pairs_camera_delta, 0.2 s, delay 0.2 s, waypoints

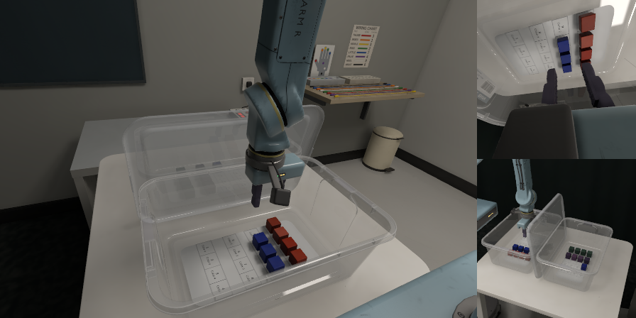R 39 80 487, -8 85 52, 92 -14 37, 36. Base. Camera 441, 6 -87 -49

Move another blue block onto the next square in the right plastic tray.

position x=-2 y=+57 z=+25 rotation rx=-0.2 ry=+0.1 rz=+0.0 | base forward=+0 left=+0 turn_left=+0.0
